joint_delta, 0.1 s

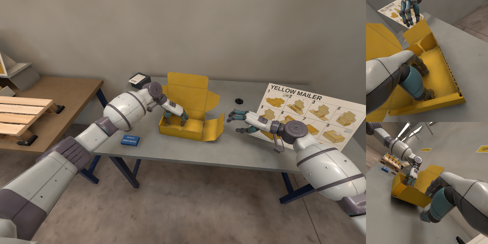R joints 25 47 -18 98 117 -42 -77, 664 -240 906, 39 52 -76, 36 67 65, 56, tips 21 19 153, 30 96 155, 6 96 154. L joints 61 28 -49 76 81 -74 -62, 727 83 823, 0 0 -100, 0 100 0, 56, tips 21 -20 153, 30 -96 154, 5 -97 154. Torso joints 526. Base. Head 3 49. Camera 154 4 1498, 65 4 -76, 6 -100 0

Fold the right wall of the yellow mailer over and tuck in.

R529454483460510448453500t500500500i500499500m500499500 L500496491489486504499503t499500500i499494501m500501500 T499 B500500500
